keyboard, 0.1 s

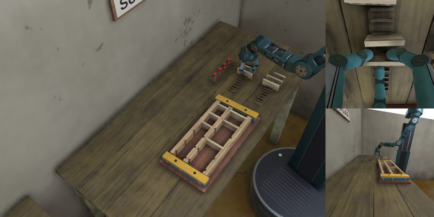R 364 1215 1263, 0 100 0, 34 0 -94, 29, tips 0 -23 153, 20 12 153, -20 11 153. Base. Camera 1260, -6 77 64, 100 7 0

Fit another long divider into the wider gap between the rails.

> x7 thumb 0 6 0 index -5 -3 0 middle 5 -3 0
